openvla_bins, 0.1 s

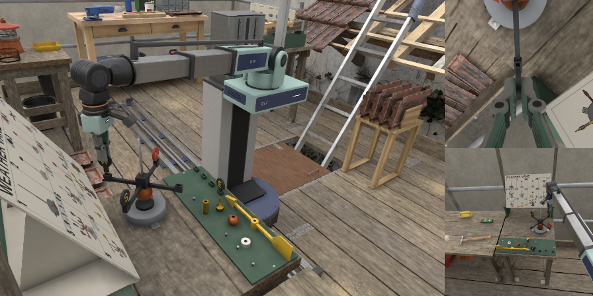R -332 19 868, -5 86 50, -18 48 -86, 5. Base. Camera 1424, 5 -86 -51

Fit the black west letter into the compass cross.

128 130 130 128 128 128 0 128 128 128
